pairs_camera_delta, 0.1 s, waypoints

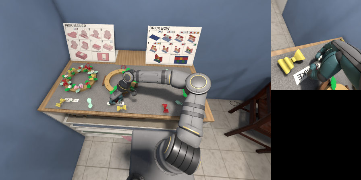R -119 79 685, 0 58 81, -91 33 -23, 10, tips 14 24 91, 15 56 92, 5 36 62. Base. Camera 1503, 0 -58 -81

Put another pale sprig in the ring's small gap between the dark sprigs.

position x=+0 y=-1 z=+0 rotation rx=+0.0 ry=+0.0 rz=+0.3 grip=+1 thumb thumb_x=+0 thumb_y=-1 thumb_z=+0 index index_x=-1 index_y=-1 index_z=+0 middle middle_x=+0 middle_y=+0 middle_z=+0 | base forward=+0 left=+2 turn_left=+0.0
